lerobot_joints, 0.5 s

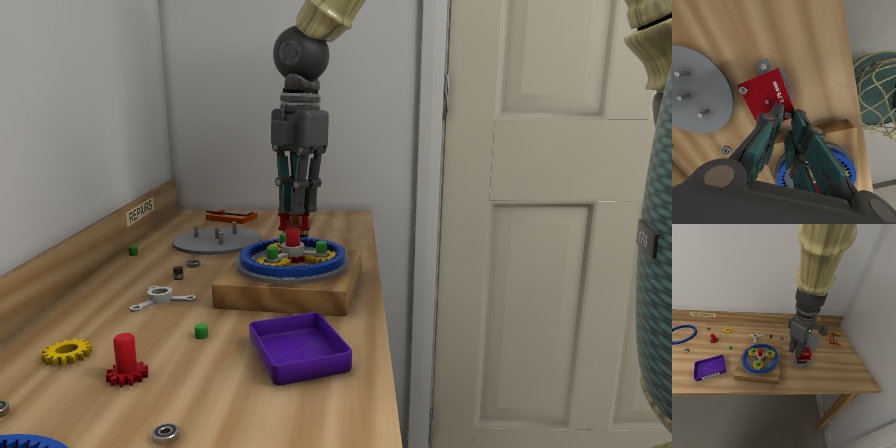R joints 153 0 -3 117 7 -35 109, 654 -238 95, 3 4 -100, -89 46 -1, 14. Torso joints 494. Camera 392 642 295, 21 -94 -25, -98 -22 0
{"j1.pos": 153.5, "j2.pos": 0.0, "j3.pos": -3.1, "j4.pos": 117.3, "j5.pos": 6.8, "j6.pos": -34.8, "j7.pos": 109.1, "grip.pos": 13, "t1.pos": 494.4}

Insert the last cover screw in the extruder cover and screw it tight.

{"j1.pos": 153.2, "j2.pos": 14.2, "j3.pos": 6.8, "j4.pos": 117.7, "j5.pos": -21.5, "j6.pos": -40.1, "j7.pos": 66.0, "grip.pos": 13, "t1.pos": 494.5}
